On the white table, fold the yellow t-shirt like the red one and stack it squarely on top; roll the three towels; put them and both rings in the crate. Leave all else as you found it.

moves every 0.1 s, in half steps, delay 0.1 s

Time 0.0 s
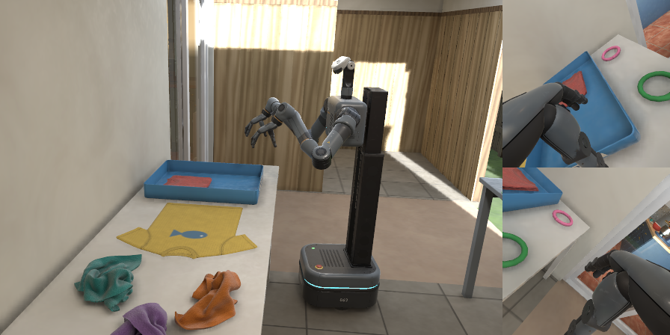C518 R512662928500600500400500498096t517487622i529606624m506607625r482607621e603670950 L522651825500600500600500501096t517513622i529394623m506393625r482393621e589648758

hold
E509500
E533499
E566498
E599497
E623496
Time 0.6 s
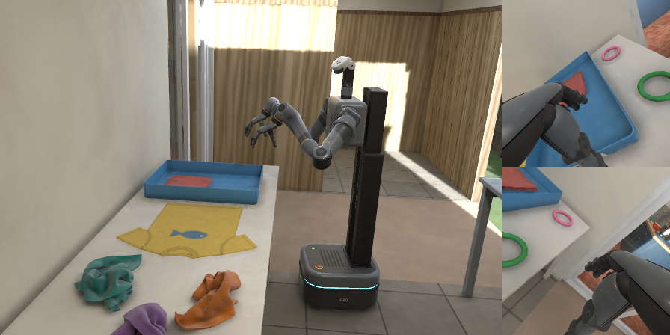C518 R512662928500600500400500498096t517487622i529606624m506607625r482607621e603669950 L522651825500600500600500501096t517513622i529394623m506393625r482393621e589648758

E633496
E627496
E605497
E571498
hold
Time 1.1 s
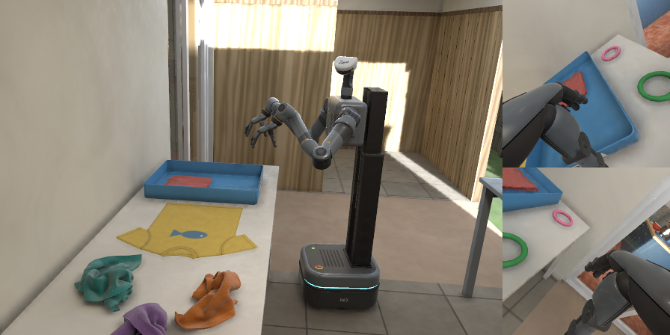C518 R512662928500600500400500498096t517487622i529606624m506607625r482607621e603670950 L522651825500600500600500501096t517513622i529394623m506393625r482393621e589648758

hold
hold
hold
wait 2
R501498502 L497500495
R507486507 L476504473
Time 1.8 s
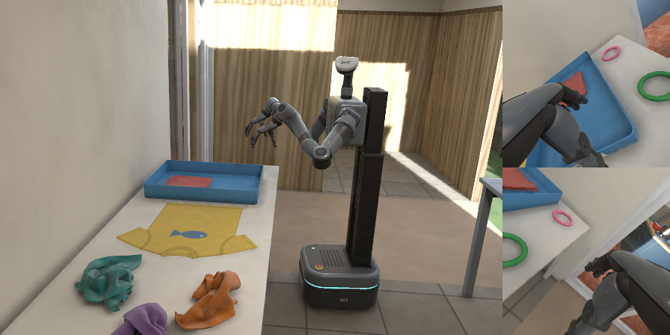C518 R512662928500600500400500498096t517487622i529606624m506607625r482607621e603670950 L522651825500600500600500501096t517513622i529394623m506393625r482393621e589648758

R513474513 L452510450
R514470515 L443512439
R515470517 L442512437
R515468517 L442512437
R514468519 L440512438
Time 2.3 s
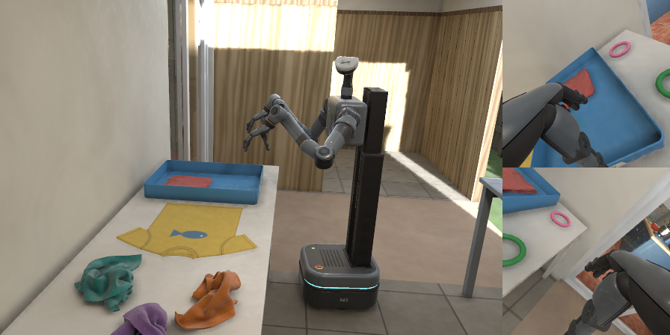C518 R515656932500600500400500498096t517487622i529606623m506607625r482607621e602668952 L510653813500600500600500501096t517513622i529394623m506393625r482393621e592646755

R513468518 L440512438
R515468517 L440512438
R515470517e497484521 L442510437
R516470518e503476536 L442510437
R516468518e505472542 L442512437
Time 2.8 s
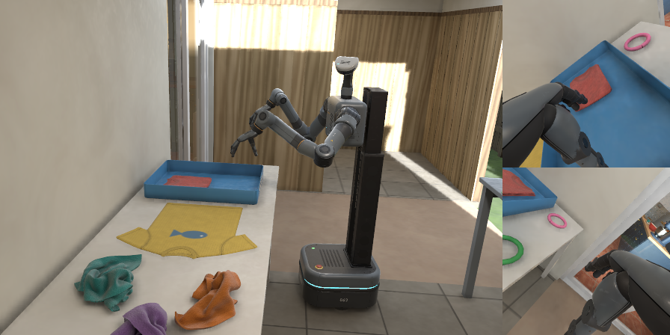C518 R519648936500600500400500498096t517487622i529606623m506607625r482607621e600666955 L494656796500600500600500501096t517513622i529394623m506393625r482393621e591644754

R515468517e507472541 L442512437
R513470518e508470540 L440512438
R513468518e510468539 L440512438
R515468517e512468538 L443512439
R515470517e513468536 L443510439
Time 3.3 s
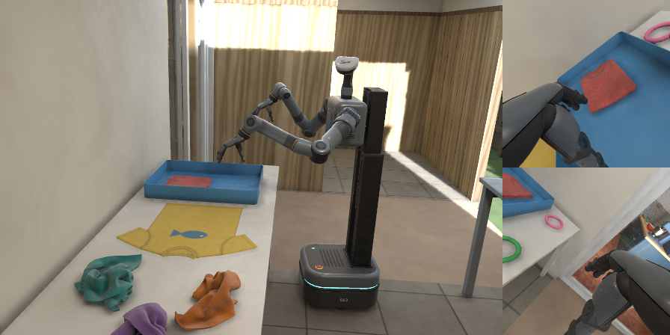C518 R523640941500600500400500498096t517487622i529606623m506607625r482607621e602658966 L479659781500600501600500501096t517513622i529394623m506393625r482393621e585639756

R516470518500502500500e512468535 L442512437
R515470517e513468532 L445512442
R508480509500500500500e509480518 L466508465
Re504492507 L488500489
L498498501498500501500
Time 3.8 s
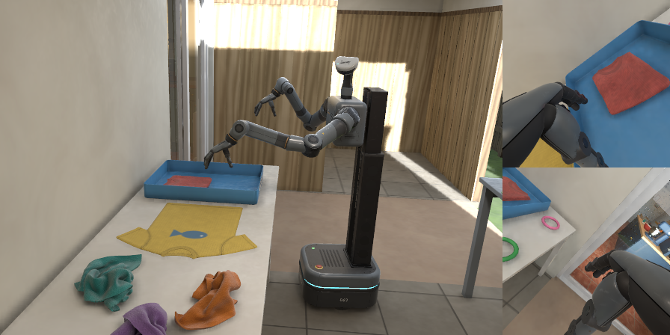C518 R526632945500600500400500499096t517487622i529606623m506607625r482607621e605650974 L464662764500600501600500501096t517513622i529394623m506393625r482393621e576634761

L501498502
hold
hold
E492500
E469500
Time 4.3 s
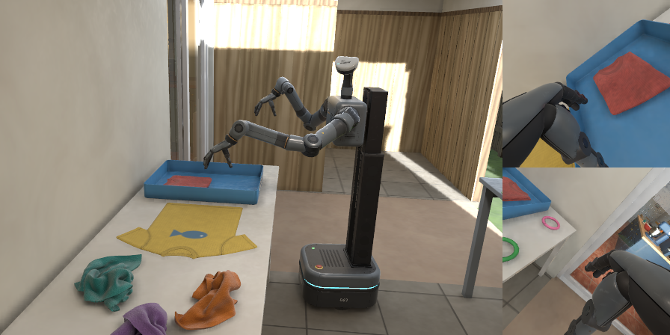C518 R526632945500600500400500499096t517487622i529606623m506607625r482607621e605649974 L464662764500600500600500501096t517513622i529394623m506393625r482393621e576634761

E436500
E404500
E386500
E385500
E403500
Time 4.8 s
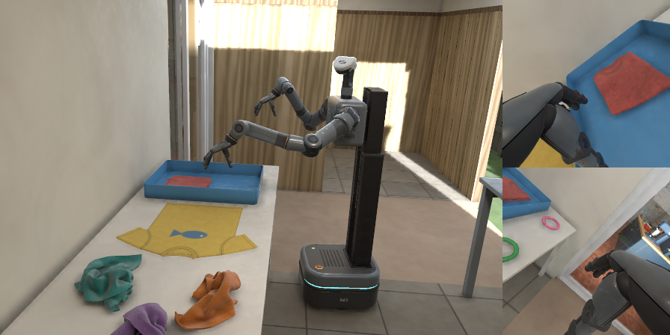C518 R526632945500600500400500499096t517487622i529606623m506607625r482607621e605649974 L464662764500600500600500501096t517513622i529394623m506393625r482393621e576634761

E435500
hold
hold
hold
hold
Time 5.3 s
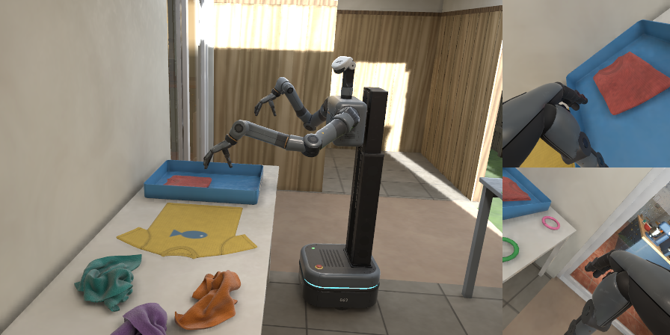C518 R526632945500600500400500499096t517487622i529606623m506607625r482607621e605649974 L464662764500600500600500501096t517513622i529394623m506393625r482393621e576634761

hold
hold
L535484507
L572468513
L589458512
R504498499 L591458512501500498500
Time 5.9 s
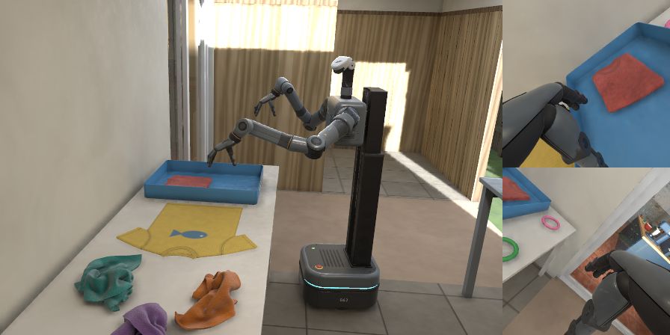C518 R526632945500600500400500499096t517487622i529606623m506607625r482607621e605649974 L471659766499600500600501501096t517513622i529394623m506393625r482393621e582636756

L588460514
L586462515
L587460516
L588458514
L588458514
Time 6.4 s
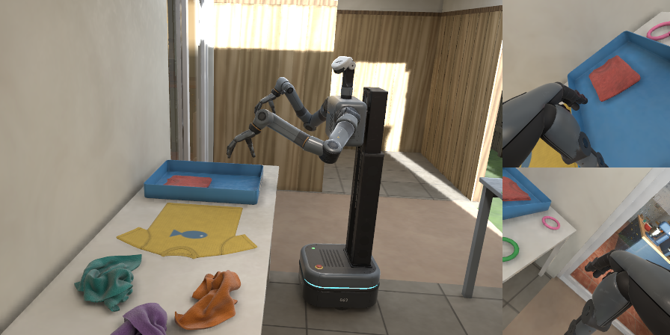C518 R526632945500600500400500499096t517487622i529606623m506607625r482607621e605649974 L494648769499600500600501501096t517513622i529394623m506393625r482393621e598637746

L587460516
L587460516
L587460516
L588460514
L580462511
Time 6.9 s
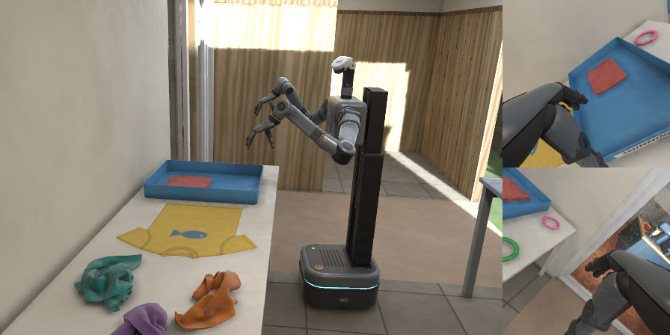C518 R526632945500600500400500499096t517487622i529606623m506607625r482607621e605649974 L518637773499600500600501501096t517513622i529394623m506393625r482393621e613636740

L552476508
hold
hold
hold
E502500
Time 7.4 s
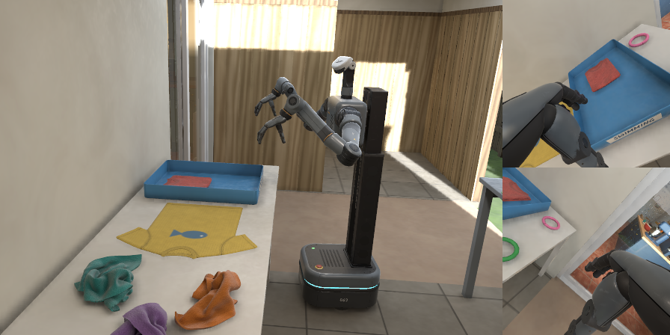C518 R527632945500600500400500499096t517487622i529606623m506607625r482607621e605649974 L529632775500600500600500501096t517513622i529394623m506393625r482393621e618637740

E516500
E542500
E575500
L500500500 E607500
E631500
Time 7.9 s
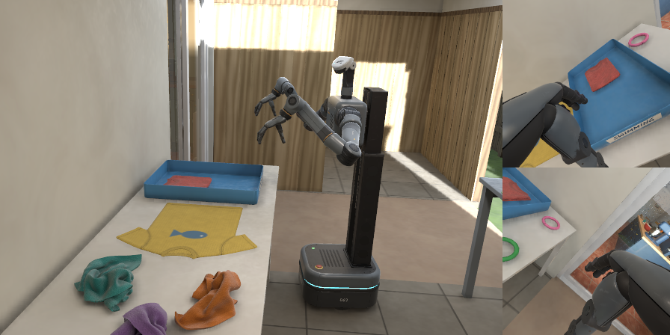C518 R527632945500600500400500499096t517487622i529606623m506607625r482607621e605649974 L529632775500600500600500501096t517513622i529394623m506393625r482393621e617637740

E646500
E648500
E639500
E619500
E589500
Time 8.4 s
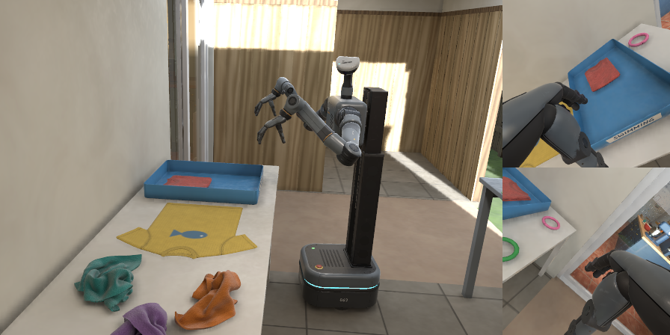C518 R527632945500600500400500499096t517487622i529606623m506607625r482607621e605649974 L529632775500600500600500501096t517513622i529394623m506393625r482393621e617637740

E553500
hold
hold
hold
hold
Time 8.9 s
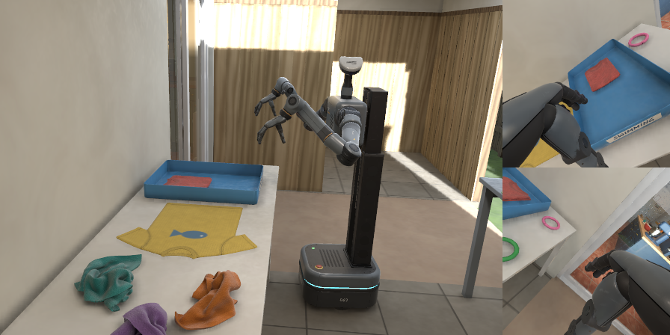C518 R527632945500600500400500499096t517487622i529606623m506607625r482607621e605649974 L529632775500600500600500501096t517513622i529394623m506393625r482393621e617637740

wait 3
B500500504
B500500511
B500500520
B500500528
L502500496 B500500535
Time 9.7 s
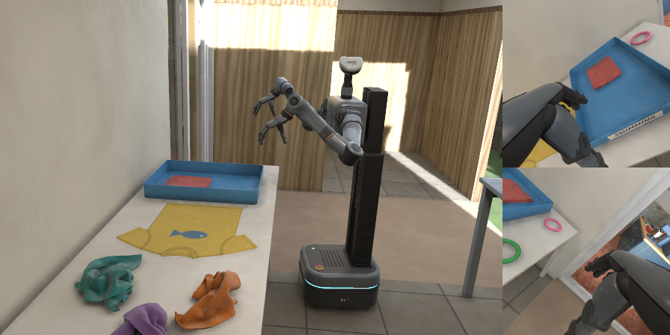C518 R524632942500600500400500496096t517487622i529606623m506607625r482607621e602649973 L531632772500600500600500504096t517513622i529394623m506393625r482393621e621637739

R500500498 B500500541
R500500498 B500500547
B500500554
R498498498 B500500560
L502500498 B500500565
